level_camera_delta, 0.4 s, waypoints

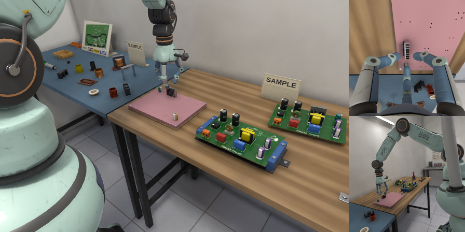R -48 389 834, 0 100 0, -94 0 -34, 33, tips 0 -25 146, 21 12 146, -21 12 146. Base. Camera 467, -4 55 83, 100 6 0

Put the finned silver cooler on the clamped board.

R499508501501499500501t500500500i501500500m500500500 B500500500
